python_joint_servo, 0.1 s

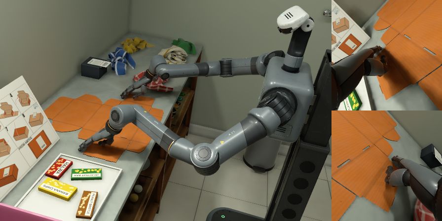R joints 50 41 -49 78 49 -68 34, 692 -194 806, -18 -3 -98, 98 12 -18, 51, tips 35 82 92, 33 142 97, 6 155 98, -22 144 97. L joints 38 44 -33 83 45 -72 27, 671 282 807, -18 1 -98, -98 5 18, 51, tips 35 -82 91, 33 -143 97, 6 -155 99, -22 -144 97. Torso joints 586. Base. Camera 192 1368 1723, 20 -84 -51, -95 -29 11
right.servo_j([0.875, 0.714, -0.847, 1.363, 0.848, -1.191, 0.594])
right.gripper.move(0.051)
right.move_thumb(0.035, 0.082, 0.092)
right.move_index(0.033, 0.142, 0.097)
right.move_middle(0.006, 0.155, 0.098)
right.move_ring(-0.022, 0.144, 0.097)
left.servo_j([0.671, 0.766, -0.571, 1.442, 0.780, -1.260, 0.466])
left.gripper.move(0.051)
left.move_thumb(0.035, -0.082, 0.091)
left.move_index(0.033, -0.143, 0.097)
left.move_middle(0.006, -0.155, 0.099)
left.move_ring(-0.022, -0.144, 0.097)
torso.move(0.586)
base.move(0.000, 0.000, 0.000)

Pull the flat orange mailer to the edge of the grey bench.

right.servo_j([0.885, 0.701, -0.853, 1.332, 0.869, -1.201, 0.578])
right.gripper.move(0.046)
right.move_middle(0.006, 0.145, 0.109)
left.servo_j([0.679, 0.760, -0.576, 1.422, 0.790, -1.267, 0.459])
left.gripper.move(0.048)
left.move_index(0.033, -0.142, 0.097)
left.move_middle(0.006, -0.149, 0.106)
